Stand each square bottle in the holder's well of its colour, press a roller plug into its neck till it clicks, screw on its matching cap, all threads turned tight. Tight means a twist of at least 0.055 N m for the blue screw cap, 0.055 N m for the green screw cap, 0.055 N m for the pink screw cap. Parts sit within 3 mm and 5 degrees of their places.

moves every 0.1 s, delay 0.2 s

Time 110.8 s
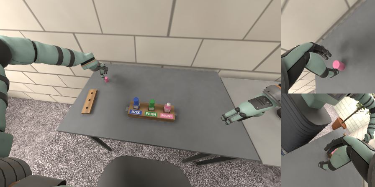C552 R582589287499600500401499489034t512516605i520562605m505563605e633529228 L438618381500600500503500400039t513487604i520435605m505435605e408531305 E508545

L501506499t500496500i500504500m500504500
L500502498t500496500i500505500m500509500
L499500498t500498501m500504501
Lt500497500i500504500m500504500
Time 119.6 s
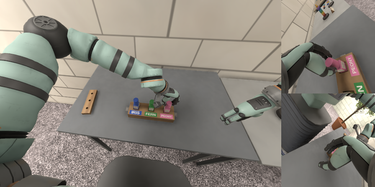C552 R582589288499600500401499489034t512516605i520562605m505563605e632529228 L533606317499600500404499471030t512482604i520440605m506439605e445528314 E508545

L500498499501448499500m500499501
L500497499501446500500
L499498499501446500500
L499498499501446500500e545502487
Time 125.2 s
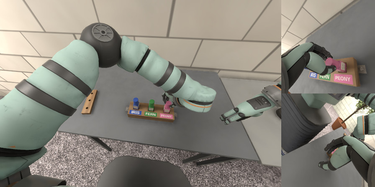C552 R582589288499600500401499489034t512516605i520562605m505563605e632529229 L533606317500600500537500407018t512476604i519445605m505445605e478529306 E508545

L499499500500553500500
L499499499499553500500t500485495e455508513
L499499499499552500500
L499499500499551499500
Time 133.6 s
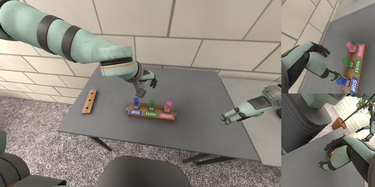C552 R582589288499600500401499489034t512516605i520562605m505563605e632529228 L506579316500600500431500428060t512497605i520424605m505425605e419510302 E508545

done
